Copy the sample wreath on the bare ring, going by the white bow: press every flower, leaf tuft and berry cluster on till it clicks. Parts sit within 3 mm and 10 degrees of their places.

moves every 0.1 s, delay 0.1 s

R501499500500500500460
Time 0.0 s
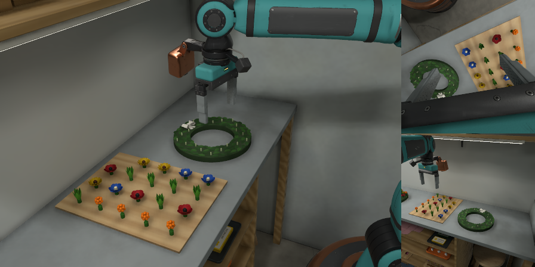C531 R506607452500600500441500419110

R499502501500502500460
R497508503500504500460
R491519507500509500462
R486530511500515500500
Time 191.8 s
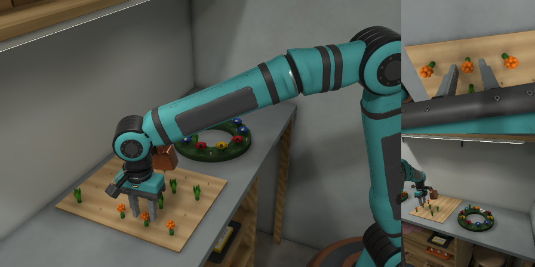C531 R458666424500600500406500533037

hold
R501499500
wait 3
R501494500
R501488500
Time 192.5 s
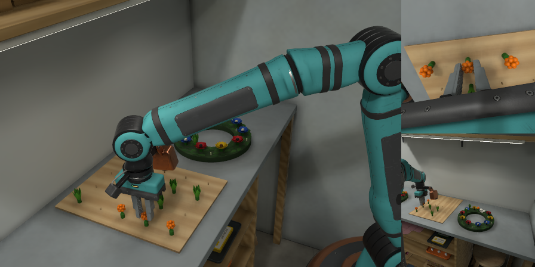C531 R458666424500600500406500533020

R501477500
R502467501
R506457507500501500500
R512452516500502500500
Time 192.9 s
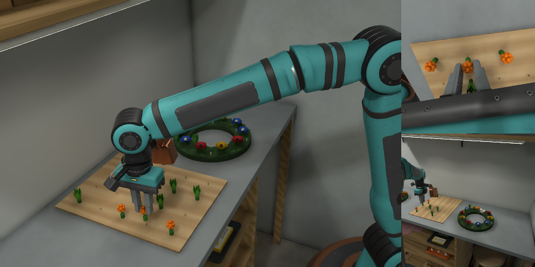C531 R458658425500600500406500534020

R522456532500504500500
R531466545500505500500
R537479555500505500500
R541488560500505500500
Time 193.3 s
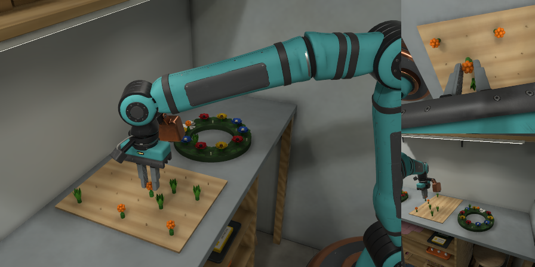C531 R464647434500600500407500537020

R542494562500505500500
R542497563500506500500
R542498563501506500500
R543499564501506499500
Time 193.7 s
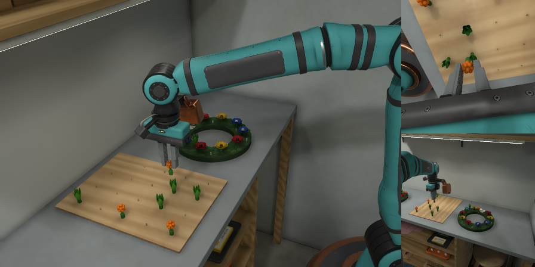C531 R476645456500600499410500543020

R543499564501506499500
R543501564501505499500
R543502563501505500500
R542505563501505500500
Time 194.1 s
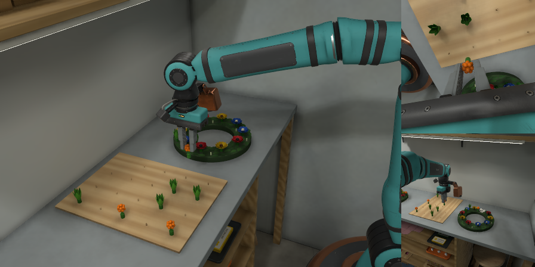C531 R488645476500600499412500548020

R540508560501505500500
R537510555501505500500
R530510544501504500500
R523507532501503500500
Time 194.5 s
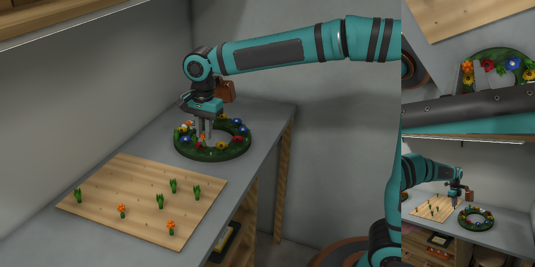C531 R497648492500600499415500552020

R514505520
hold
hold
hold
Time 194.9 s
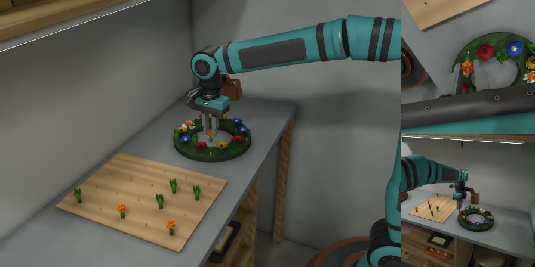C531 R501650499500600500416500554020

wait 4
R500499499
hold
hold
R501505499
R501511499
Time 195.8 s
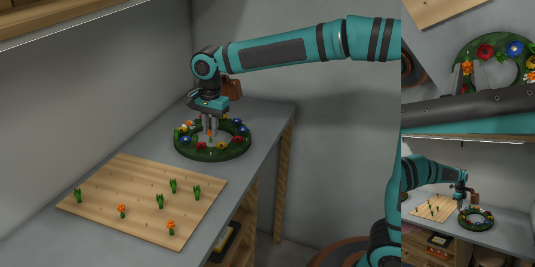C531 R501650499500600500416500554020

R500519498
R500523498
R500522499
R501518499
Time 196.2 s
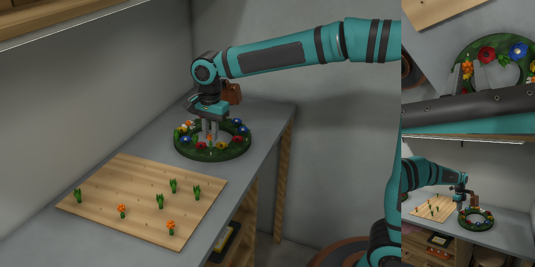C531 R501655499500600500416500554020

R501515500500501500500
R501515499
R501516500
R501515499500500500500
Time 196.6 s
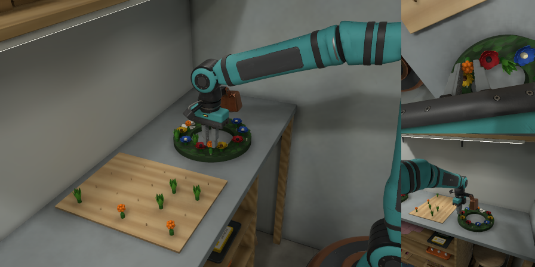C531 R501660499500600500416500554020

R501510500
R501508499
R501504499
R501500499
R501499499
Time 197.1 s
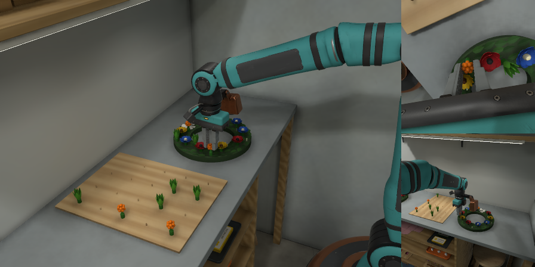C531 R501662499500600500416500554020

hold
hold
hold
R501499499500500500512
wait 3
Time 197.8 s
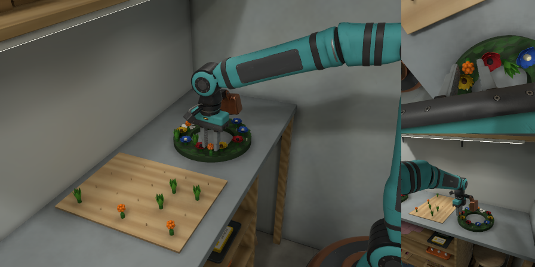C531 R501662499500600500416500554032

R501495500
R501489500
R499480494
R496472484
R492471468500498500500
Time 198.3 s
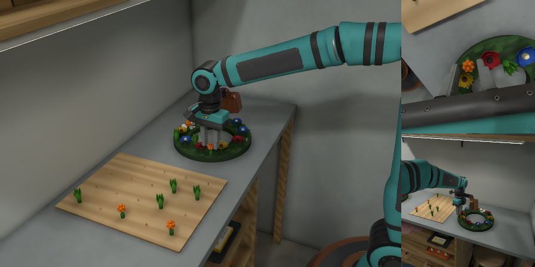C531 R501659498500600500416500554032

R488478452500495500500
R485486440500492500500
R483494433500490500500
R482500430499490500505
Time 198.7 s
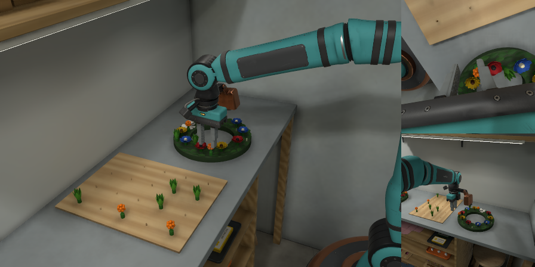C531 R498653487500600500414500551032

R482504429499490500500
R483509431499490500500
R484512435499490500500
R487513445499492500500
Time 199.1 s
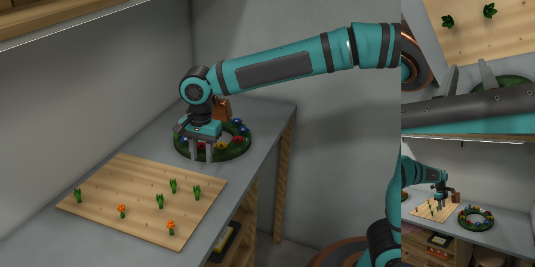C531 R494654465500600501409500542037

R490512458499494501500
R494508472499496501500
hold
hold
